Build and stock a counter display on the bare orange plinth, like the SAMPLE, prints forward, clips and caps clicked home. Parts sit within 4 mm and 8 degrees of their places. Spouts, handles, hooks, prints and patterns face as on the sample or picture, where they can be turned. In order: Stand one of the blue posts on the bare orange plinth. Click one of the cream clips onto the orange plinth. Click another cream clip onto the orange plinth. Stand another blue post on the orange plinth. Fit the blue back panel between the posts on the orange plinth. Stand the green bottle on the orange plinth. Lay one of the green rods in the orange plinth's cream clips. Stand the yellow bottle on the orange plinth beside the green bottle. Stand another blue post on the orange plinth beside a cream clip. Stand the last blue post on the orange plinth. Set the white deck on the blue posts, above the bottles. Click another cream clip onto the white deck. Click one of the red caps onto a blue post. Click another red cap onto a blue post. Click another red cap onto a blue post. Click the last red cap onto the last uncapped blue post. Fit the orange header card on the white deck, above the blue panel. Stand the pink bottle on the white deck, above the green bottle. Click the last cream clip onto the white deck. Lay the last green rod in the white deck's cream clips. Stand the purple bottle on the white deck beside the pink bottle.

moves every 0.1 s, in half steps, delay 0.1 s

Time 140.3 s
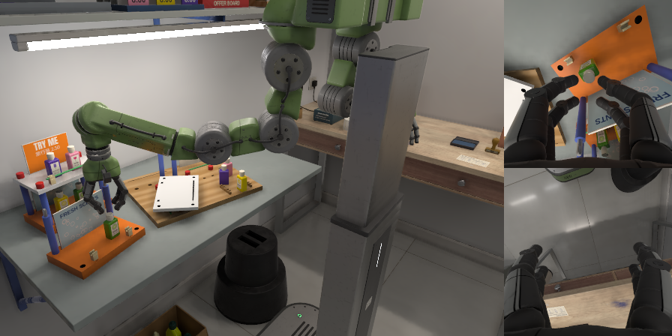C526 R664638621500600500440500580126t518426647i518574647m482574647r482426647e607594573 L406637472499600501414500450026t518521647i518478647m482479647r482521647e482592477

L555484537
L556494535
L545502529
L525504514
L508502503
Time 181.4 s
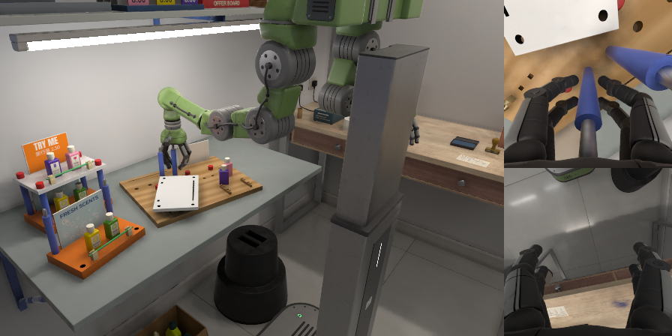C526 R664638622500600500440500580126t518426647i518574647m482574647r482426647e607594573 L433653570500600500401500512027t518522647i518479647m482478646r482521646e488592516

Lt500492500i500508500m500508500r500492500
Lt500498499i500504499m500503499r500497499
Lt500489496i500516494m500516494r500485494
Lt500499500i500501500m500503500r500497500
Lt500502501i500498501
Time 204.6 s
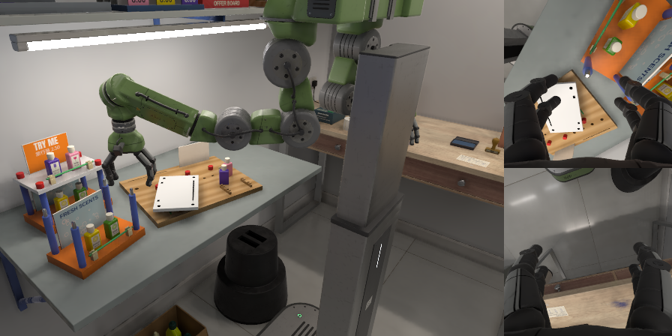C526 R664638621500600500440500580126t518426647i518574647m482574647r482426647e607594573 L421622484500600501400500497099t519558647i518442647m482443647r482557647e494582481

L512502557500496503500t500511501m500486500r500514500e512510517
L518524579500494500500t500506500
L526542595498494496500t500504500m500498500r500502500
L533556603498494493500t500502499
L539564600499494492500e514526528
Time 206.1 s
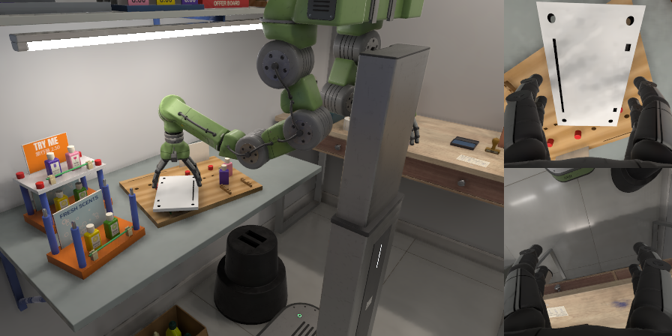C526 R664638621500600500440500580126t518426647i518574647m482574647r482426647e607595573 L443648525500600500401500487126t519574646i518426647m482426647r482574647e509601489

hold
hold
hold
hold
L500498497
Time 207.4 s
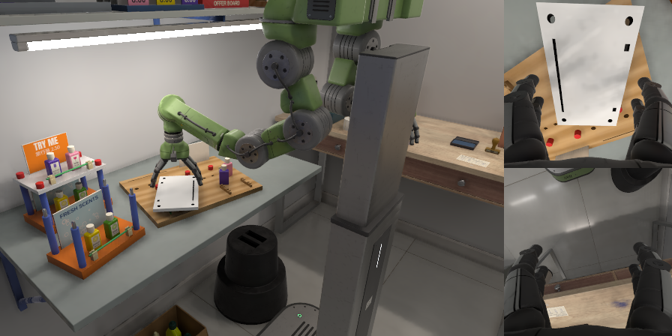C526 R664638622500600500440500580126t518426647i518574647m482574647r482426647e607595573 L443647525500600500401500487126t519586640i518415641m482415641r482585641e509601489

Lt500511490i500487490m500487490
hold
hold
hold
L501520496t500494505i500507504m500507504r500494504
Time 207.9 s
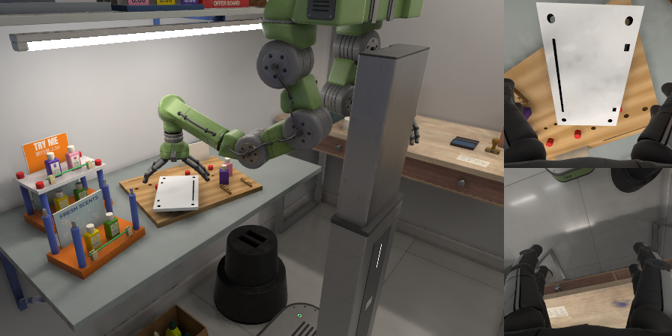C526 R664638622500600500440500580126t518426647i518574647m482574647r482426647e607595573 L443647525500600500401500487126t519601627i518398629m482398629r482601630e509601489

L499538494t500489510i500513508m500513508r500488508
L499546494t500488510i500512508m500513508
L500542497t500497502i500506504m500506504r500494504
L501528498t500487506i500520509m500520509r500480509
L501510498t500498501i500502501m500501501r500498501
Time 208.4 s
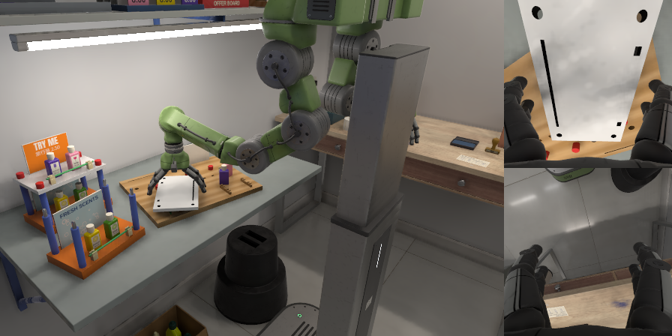C526 R664638622500600500440500580126t518426647i518574647m482574647r482426647e607595573 L443658525500600500401500487126t519589636i518413638m482413638r482587638e510605488

L501500498500502500500
hold
Li500496498m500497498
Lt500499501i500501501m500503502r500498502
Lt500493505i500508505m500509506r500491506
Lt500489508i500511508m500511508r500488508
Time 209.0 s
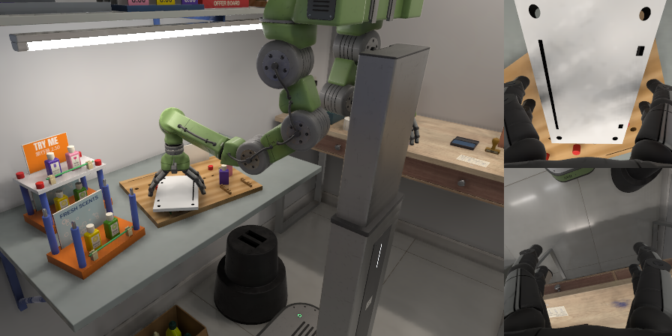C526 R664638622500600500440500580126t518426647i518574647m482574647r482426647e607595573 L443658525500600500401500488126t519587638i518413638m482413639r482587639e510605488

Lt500489507i500511507m500511507r500487507
Lt500490505i500510505m500506503r500494503
Lt500501499i500502501m500502501r500499500
Lt500494501i500518506m500520506r500481506
Lt500482504i500536508m500538508r500463508
Lt500471506i500550507m500551507r500448507
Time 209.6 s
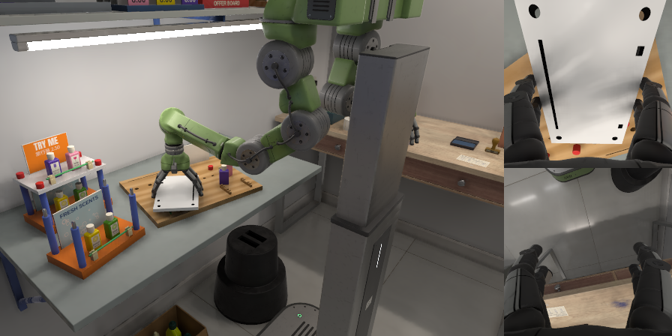C526 R664638622500600500440500580126t518426647i518574647m482574647r482426647e607595573 L443657525500600500401500488126t519577644i518425645m482425645r482577645e510605488

Lt500471507r500447507
Li500546506m500547506r500448507
Lt500473506i500545506m500546506r500451507
Lt500475506i500542507m500543507r500454508
L500498497t500482505i500531507m500532507r500465508
L497480498500496500500t500486505i500523507m500524507r500471508
L491460498500490500500t500489504i500519506m500520506r500476507
L474442495498470496500t500491503i500516505m500517506r500478507
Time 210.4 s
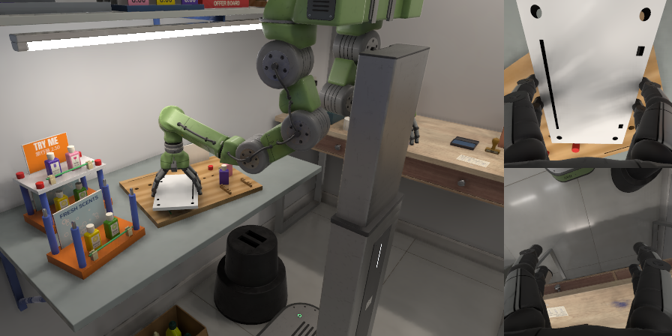C526 R664638622500600500440500580126t518426647i518574647m482574647r482426647e607595573 L443653524500600500401500484126t519577645i518424645m482424645r482577645e509603488

L456432492496448495500t500486505i500524507m500525507r500471508
L441428482496430495500t500484505i500527507m500528507r500468508
Re500502500 L437430470495416496500e440452512
L445428450496410502500m500529507
L456424432498410506500t500484505i500528507r500468508
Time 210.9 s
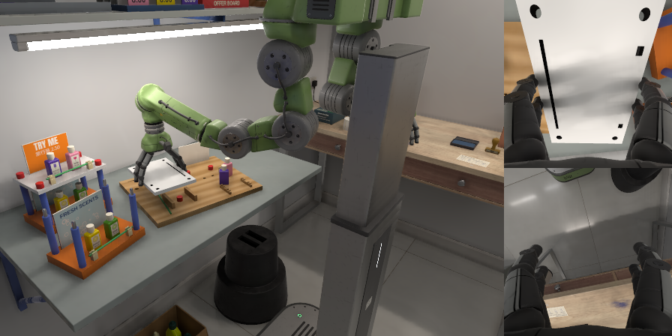C526 R664638622500600500440500580126t518426647i518574647m482574647r482426647e607595573 L429635518504600498432501427126t519577645i518424645m482424645r482577645e495593492

L464426412501408508500t500476505i500539507m500540507r500456507
L464430402501406508500t500474506i500541507m500542507r500453507
L456446399501406506500t500476506i500539507m500541507r500456508
L445464400502406501500t500479505i500536507m500537507r500459507
L436482399500404497500t500481505i500533507m500534507r500462508
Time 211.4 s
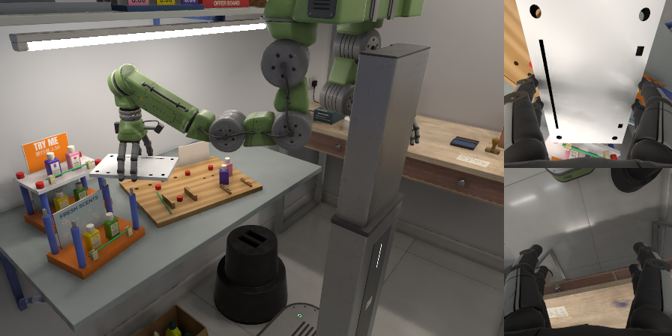C526 R664638621500600500440500580126t518426647i518574647m482574647r482426647e608595573 L417620494500600501512501401126t519576645i518424645m482424645r482576645e488586484

Re498490499 L431492395500402497500t500482505i500530507m500532507r500465508
L431498395498406499500t500483505i500528507m500530507r500466508
L436500399497412500500t500484505i500527507m500528507r500467508
L453506417498430503500i500526507m500527507r500468508
L470512440498450503500t500484505i500525507m500526507r500469508
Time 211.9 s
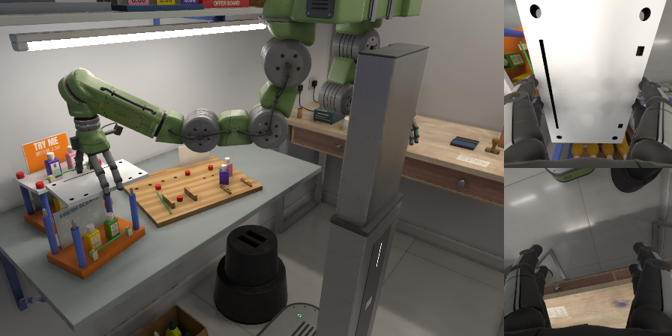C526 R663638621500600500440500580126t518426647i518574647m482574647r482426647e607594573 L400619468501600501581499442126t519577644i518424645m482424645r482577645e471584474

L485520466498472503500i500524507
L495522486499488502500
L501516498m500526507
Lr500470508
Le518464503
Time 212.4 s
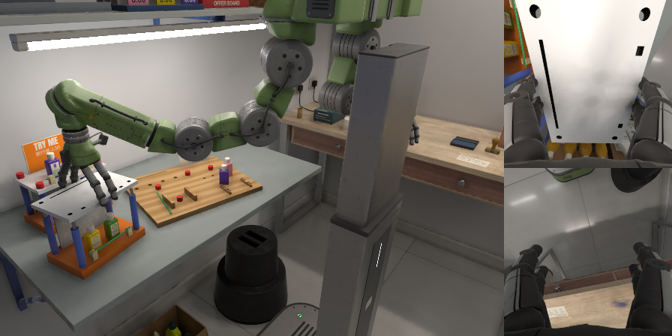C526 R664638621500600500440500580126t518426647i518574647m482574647r482426647e607594573 L398624463501600500588500453126t519576645i518424645m482424645r482577645e469588472

hold
hold
Lt500485505i500523507m500525507e516464502
Le516464502
L504498501
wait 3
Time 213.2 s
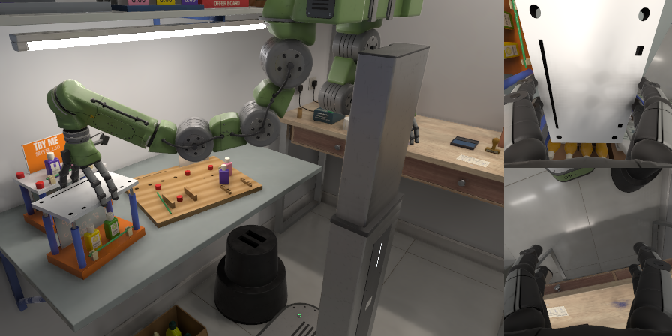C526 R664638621500600500440500580126t518426647i518574647m482574647r482426647e607594573 L398624463500600500588500453126t519576645i518423645m482423645r482576645e469588472

L503506500
L503512500500500503500
L503510500
L503502500
hold
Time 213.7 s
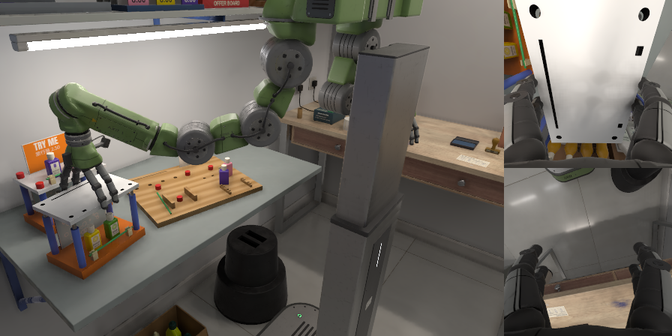C526 R664638621500600500440500580126t518426647i518574647m482574647r482426647e607594573 L398626463499600500588501453126t519576645i518423645m482423645r482576645e470590472

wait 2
L501502498
L501508498e500500500
L501510498e502498501
Re500500500 L503510500e504498501
L503512500e503504500
